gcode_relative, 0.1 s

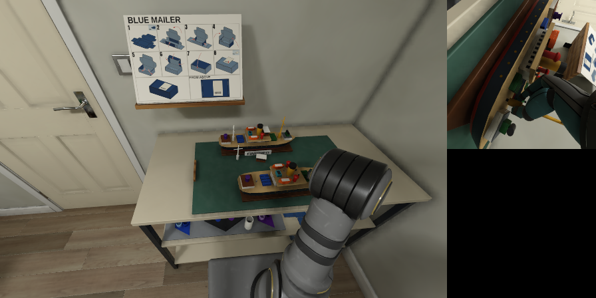R 425 -259 93, 69 -49 -53, 56 82 -2, 3, tips 11 27 104, 13 48 106, 5 38 53. Base. Head -5 44. Camera 21 152 645, 72 -6 -69, -8 -100 0

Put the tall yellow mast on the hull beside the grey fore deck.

G91 G1 X-0.4 Y-0.2 Z3.4 A0.0 B0.0 C0.0 S0.0
